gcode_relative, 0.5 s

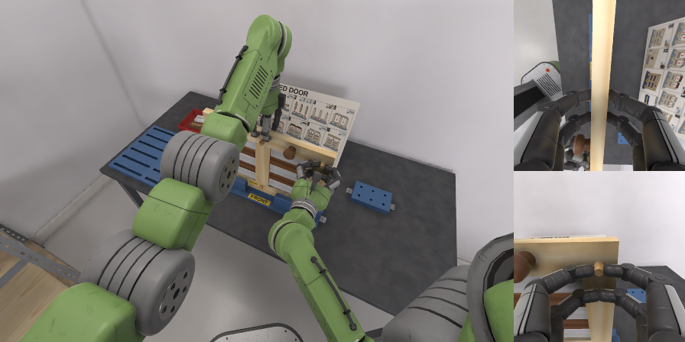R 498 -254 1007, 81 -57 -14, -57 -82 0, 8, tips 19 -12 131, 18 12 131, -18 4 130, -18 -5 130. L 618 -114 1057, 0 0 -100, 82 -57 0, 15, tips 19 15 146, 18 -15 145, -18 -16 145, -18 15 146. Base. Head -9 52. Camera 108 -13 1531, 61 -9 -78, -15 -99 0

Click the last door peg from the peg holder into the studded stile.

T1 G91 G1 X5.0 Y-2.5 Z-0.7 A0.0 B0.0 C0.0 S9.7
T1 M100 (thumb) 0.5 -20.7 14.0
T1 M100 (index) -1.0 30.2 22.6
T1 M100 (middle) 0.0 28.7 23.5
T1 M100 (ring) 0.0 -29.2 24.5
T2 G91 G1 X0.0 Y0.0 Z0.0 A0.0 B0.0 C0.0 S0.0
T2 M100 (middle) -0.5 1.1 -0.3
